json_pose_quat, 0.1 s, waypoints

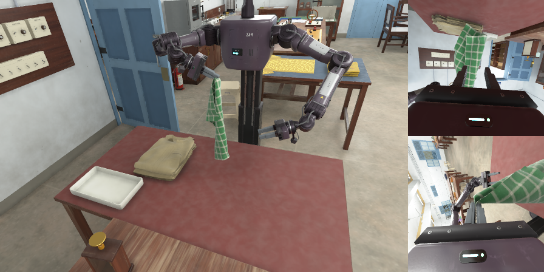R 516 -21 549, -12 87 -47, 6 -46 -88, 2. L 508 196 276, 30 -92 -26, 95 32 0, 40. Base. Camera 1503 364 932, -75 -36 -55, -39 92 -7
{"right": {"position": [0.516, -0.021, 0.549], "rotation": [0.514, -0.855, -0.059, 0.036], "gripper": 0.002}, "left": {"position": [0.508, 0.196, 0.276], "rotation": [0.494, 0.463, 0.643, -0.358], "gripper": 0.040}, "base": [0.000, 0.000, 0.000]}

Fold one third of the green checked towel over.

{"right": {"position": [0.520, -0.023, 0.550], "rotation": [0.514, -0.858, -0.015, 0.006], "gripper": 0.000}, "left": {"position": [0.502, 0.196, 0.264], "rotation": [0.500, 0.451, 0.651, -0.350]}, "base": [0.000, 0.001, 0.000]}
